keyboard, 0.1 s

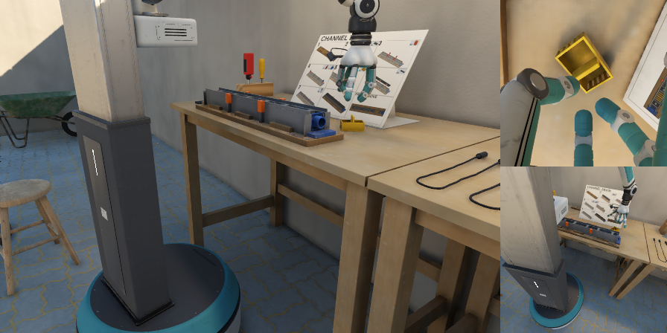R 323 144 1030, 0 100 0, 99 0 -15, 24, tips 0 -20 147, 109 -35 133, 11 16 147, -12 16 147, -113 -36 129. Base. Camera 1100, 0 34 94, 100 1 0

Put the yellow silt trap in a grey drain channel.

> f6 w1 x1
